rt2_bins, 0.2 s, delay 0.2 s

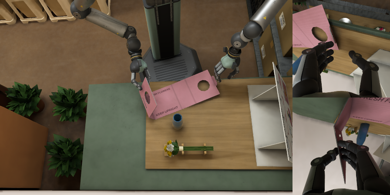R 455 -233 965, 97 -2 -25, -5 96 -27, 0, tips 0 -12 145, 23 1 142, 0 4 145, -23 6 145. L 488 199 920, 31 -24 -92, 16 97 -20, 40, tips 0 29 145, 23 -28 147, 0 -28 147, -23 -28 147. Base. Camera 980 -184 2176, -36 -3 -93, 21 97 -11

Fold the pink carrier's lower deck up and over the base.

0 129 128 128 129 128 128 255 128 128 128 128 128 128 128 128 128 128 128 128 128 128 128 128 128 128 175 128 128 128 128 128 128 128 128 128 128 128 128 128 128 128
